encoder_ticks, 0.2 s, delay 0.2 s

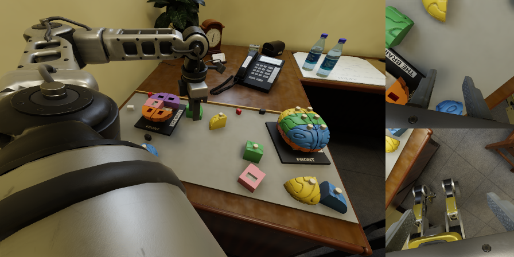R joints 136 48 -98 120 -50 98 -107, 299 -165 1103, 0 0 -100, 0 -100 0, 110. L joints 75 90 -77 118 -91 89 7, 333 402 893, 0 0 -100, -37 -93 0, 41. Torso joints 356. Base. Head 54 45. Camera 87 66 1232, 41 58 -71, 81 -58 0
3594,2596,934,3417,1475,3159,828,110,2902,3072,1175,3394,1013,3057,2125,41,356,0,0,2048,2666,2559

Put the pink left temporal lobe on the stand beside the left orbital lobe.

3595,2597,934,3418,1475,3159,827,110,2933,2852,1149,3434,981,3087,2052,41,356,0,0,2048,2666,2559
